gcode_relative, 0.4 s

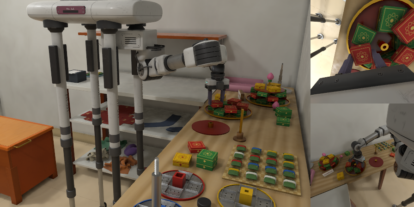R 537 161 62, 0 0 -100, 86 50 0, 53. Base. Camera 654 -1218 479, -29 91 -30, 95 31 1

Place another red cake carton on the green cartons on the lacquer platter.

G91 G1 X0.1 Y-0.1 Z-8.7 A0.0 B0.0 C0.0 S67.4
